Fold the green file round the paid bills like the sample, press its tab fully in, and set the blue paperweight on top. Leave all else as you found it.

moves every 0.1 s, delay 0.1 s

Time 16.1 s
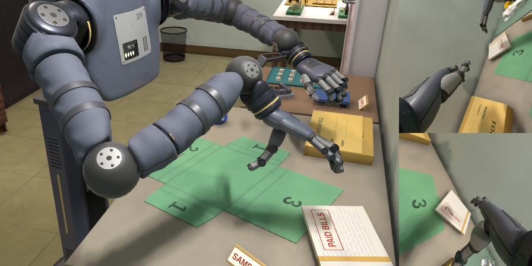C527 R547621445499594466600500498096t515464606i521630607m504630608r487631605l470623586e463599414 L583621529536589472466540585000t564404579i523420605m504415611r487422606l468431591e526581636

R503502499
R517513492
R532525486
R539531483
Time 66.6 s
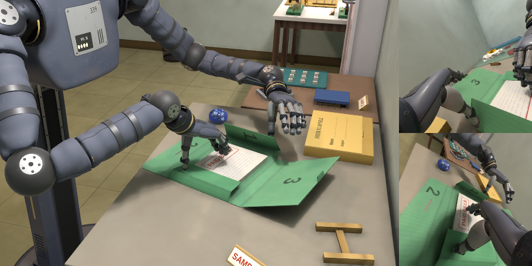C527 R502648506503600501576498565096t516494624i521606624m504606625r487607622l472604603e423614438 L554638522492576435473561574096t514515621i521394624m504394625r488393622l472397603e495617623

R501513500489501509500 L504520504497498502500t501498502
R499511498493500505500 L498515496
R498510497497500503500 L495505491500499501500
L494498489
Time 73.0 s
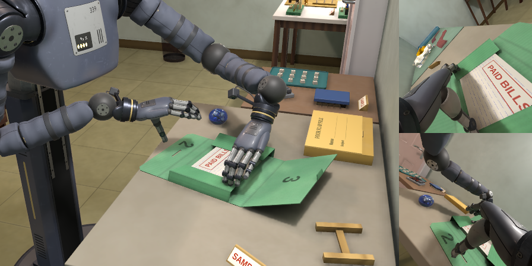C527 R487641538562577516577436509096t515488623i521606624m504606625r487607622l472604603e365636502 L528653500498600495554505584096t515538604i521370607m504368607r487369604l469375583e514608592

Lm499505504
R501501499
Lt500508492
R498504497500499500500 Lm499506504
R493507494501497500500
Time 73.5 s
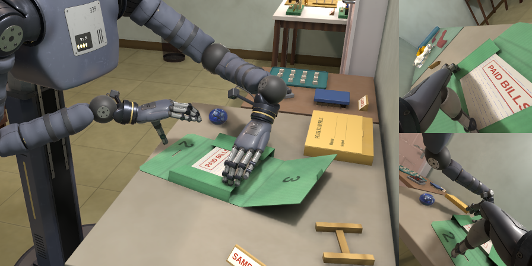C527 R487641538562577516576436510096t515488623i521606624m504606625r487607622l472604603e364636501 L528653500498600495554505584096t515538604i521370607m504368608r487369604l469375583e514608592

R494508495501497500500 L500511500
R500506497 Lt499508492m499506504
R504504497 Lm499506504
R506502497 Lt499507492
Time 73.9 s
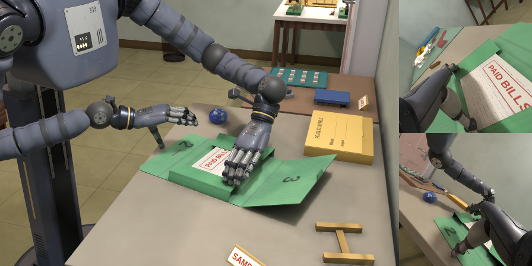C527 R485644536562576519576436511096t515488623i521606624m504606625r487607622l472604603e364636496 L528653500498600495554505584096t516538604i521370607m504369608r487369604l469375583e514608592

R506501496
R507500496 Lt498507492m498507504
R507500496
R506501496
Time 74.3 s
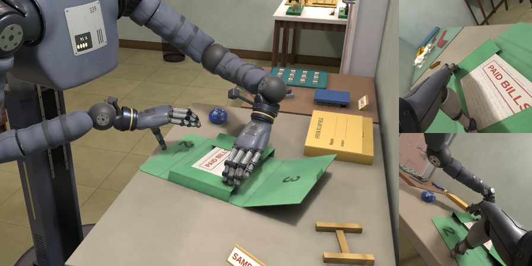C527 R487644535561577519576436511096t517486622i521606624m504606625r487607622l472604603e366637495 L528653500498600495554505584096t514538604i521370607m504369608r487369604l469375583e514608592

R505500496t497503501 Lm499507505
Rt496504501 Lt500507493
Rt495505501 Lt501507493m500507505
R503499498t494506502
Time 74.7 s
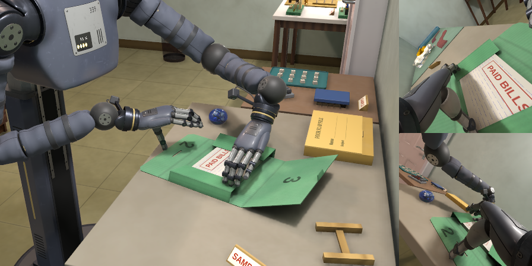C527 R488644535561577519576437511096t519484622i521606624m504606625r487607622l472604603e367637494 L528653500498600495554505584096t513537604i521370607m503369608r487369604l469375583e514608592

R503498498t493507502
R503497498t492508502 Lt501507493m501508505
R503496498t492509502
R503495498t492509502 Lt502507493
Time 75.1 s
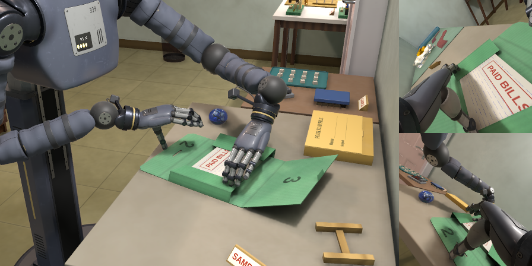C527 R488643535561577519577437511096t518484622i521606624m504606625r487607622l472604603e367637495 L528653499498600495554505584096t514537604i521370607m503369608r487369604l469375583e514608592

R504492498t491510502
R505488497499499498500
R507484498494496497500t491511503
R510481499489492495500t491512503 Lm502508504
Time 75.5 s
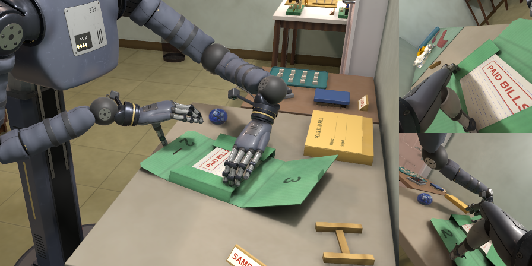C527 R488640535561577519577437511096t517484622i521606624m504606625r487607622l472604603e368637494 L528653499498600495554505584096t514537604i521370607m503369608r487369604l469375583e514608592

R512481498487490494500t490513503
R512485497487490493500t488514503 Lt503507493m503508504
R514489496487489492500t487514503 L498512503
R516492495486489492500t486515503 Lt505507494m504506504
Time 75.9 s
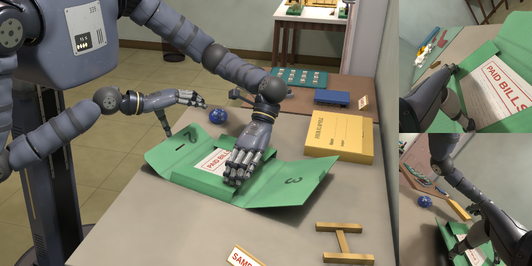C527 R491630535564575514569435533096t519485622i521606624m504606625r487607622l472604603e382640480 L529653499498600495554505584096t512537604i521370607m502371608r487369604l469375583e514608591

R520496492487489492500t487513502 Lt506507494
R522500491488489492500 Lt507507494
R515499493492492494500t505494499 Lt506507494m503505504
Rt509490498 Lm502504504
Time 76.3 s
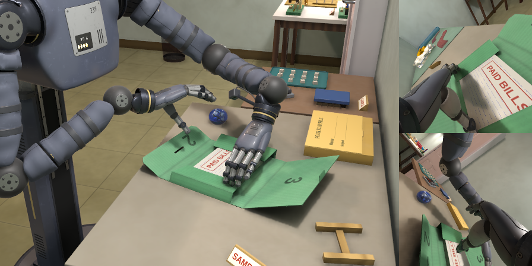C527 R500628531570571509556437554092t505499625i521606624m504606625r487607622l472604603e395637465 L529653499498600495555505584096t514537604i521370607m505371608r487369604l469375583e514608591

Rt508490498
Lt505506494
Lm501503504
R499500500t501507502i500497501m500497500r500496500l500497502 Lm501503503
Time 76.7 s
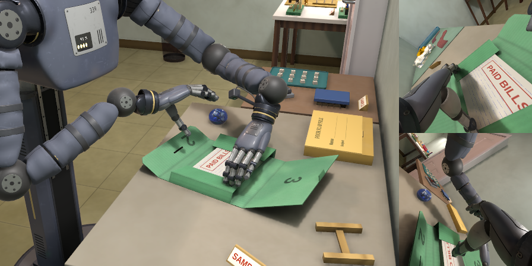C527 R500628531571570510554437556096t515488623i521606624m504606625r487607622l472604603e395637465 L529653499498600495555505584096t515538605i521370607m505371609r487369604l469375583e514608591

R485500506500503500500t500510502i500489502m500489500r500488500l500491504
R470502513501506500500t500509501i500490501m500488500r500488500l500496502
R464509515504508502500t500505500i500495500m500495500r500495500l500496502 Lm500502502
R467519513508509504500t500503500i500497500m500497500r500498500
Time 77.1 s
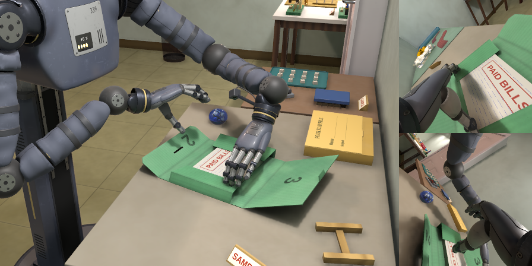C527 R491629535571570507558437552082t515498625i521596626m504595625r488595622l473595607e380639476 L528653499498600495555505584096t515538604i521370607m505371609r487369604l469375583e514608592

R479527507510510506500t500507501i500497501m500497500 L498512503m501502502
R491532500511509506500t500501500i500498500m500498500 Lm501501502
R508525490511509505500t500506500i500498500 Lt503506494
R521513482511509505500t500498499i500501499
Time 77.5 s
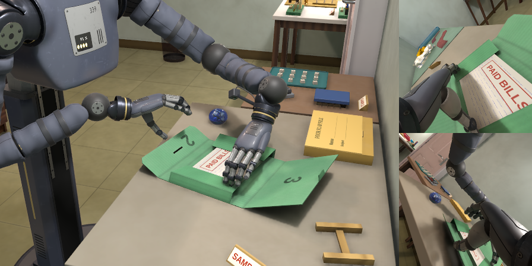C527 R483641537566574509569435533076t515502625i521593626m504593625r488594622l472595607e365636490 L528653499498600495555505584096t515538604i521370607m504371609r487369604l469375583e514608591

R524497481509506504500i500501500
R521485485505504502500t499496500 Lm501501502
R520482486502502501500
R520485487
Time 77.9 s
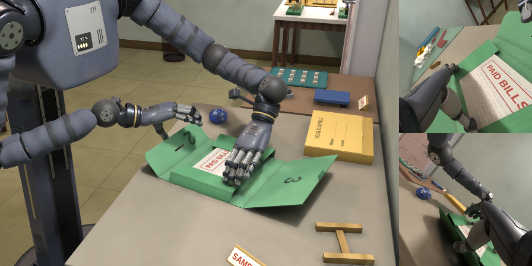C527 R492638530564576511574435519079t516499624i521594626m504593625r488594622l472595607e374639489 L528653499498600495555505584096t515538604i521370607m504370609r487369604l469375583e514608592

R521491487 Lm501500502
R520496487t497502500 Lt503505495
R514500491t496503500
Rt495504500
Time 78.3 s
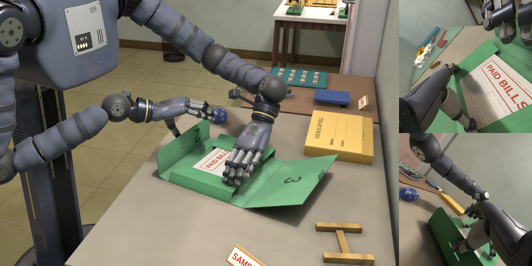C527 R500634525564576512574436519082t518497624i521594626m504593625r488594622l472595607e382640485 L528653499498600495555505584096t515538604i521370607m504369608r487369604l469375583e514608592

Rt495505500
Rt495505500 Lm500501502
R500501499t494506500 Lm500502501
R492507504
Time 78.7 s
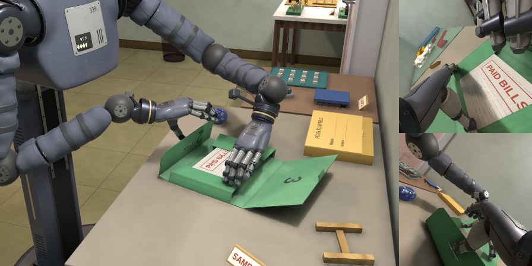C527 R500635525563576512574436518081t517498624i521594626m504593625r488594622l472595607e382640485 L528653499498600495555505584096t515538604i521370607m504369608r487369604l469375583e514608592

R483513509t494506500
R485520508
R493525504t497501500
R503520498 Lt503505495
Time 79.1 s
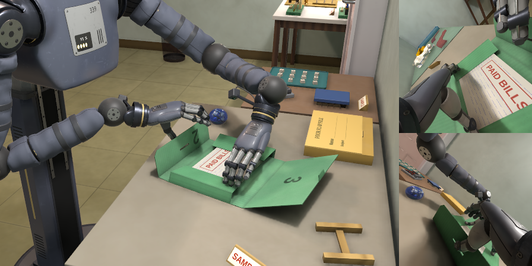C527 R494641528564576511574435519075t512504624i521594626m504593625r488594622l472595607e374639488 L528653499498600495555505584096t515537604i521370607m503369607r487369604l469375583e514608591

R509512494t499499501 Lm501502503
R509504495t500499501
R507499496t499501500
R506494496 Lm501503503
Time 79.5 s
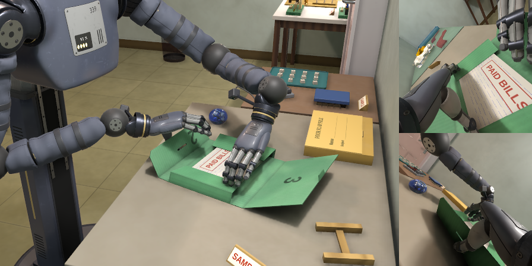C527 R496645527564576511574436519079t515499625i521594626m504593625r488594622l472595607e375639487 L528653499498600495555505584096t515537604i521370607m504369608r487369604l469375583e514608592

R507491496
R510488495e514501488
R512487493e517501487
R514488490500502500500t495508501
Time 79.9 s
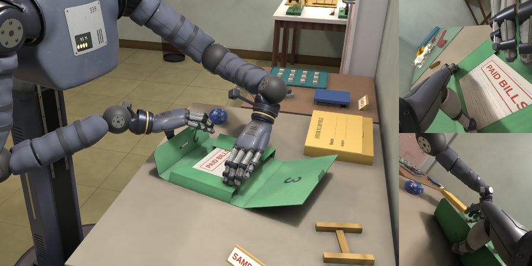C527 R499641525563577512574436518083t518495624i521594626m504593625r488594622l472595607e380640484 L528653499498600495555505584096t515537604i521370607m504369608r487369604l469375583e514608592

R516491489501505500500t494510501
R518495488502507500500t492511501
R518499487502508500500t491513501 Lt503504496
R518503487501505499500t492513501 Lm502504503
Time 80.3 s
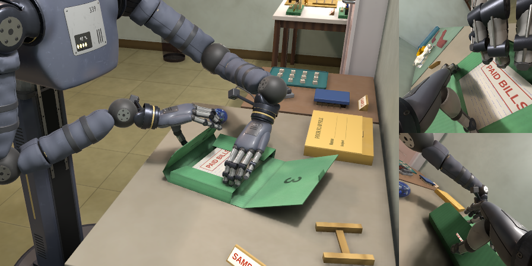C527 R504637521563577508576436510082t517497624i521594626m504593625r488594622l472595607e384640489 L528653499498600495555505584096t514537604i521370607m503369608r487369604l469375583e514608592

R517504490t494510500
R512505492499500499500
Rt497502500
Rt498498500
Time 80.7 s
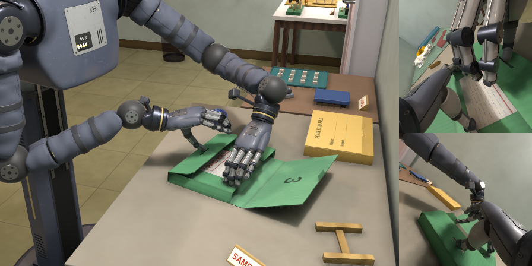C527 R509638517564577507576436507070t512509624i521594626m504593625r488594622l472595607e387641488 L528653499498600495554505584096t515538604i521370607m504369608r487369604l469375583e514608592

Rt499496500 Lm501504504
Rt500494500
Rt500493500e504499488
Rt501491500e509498473
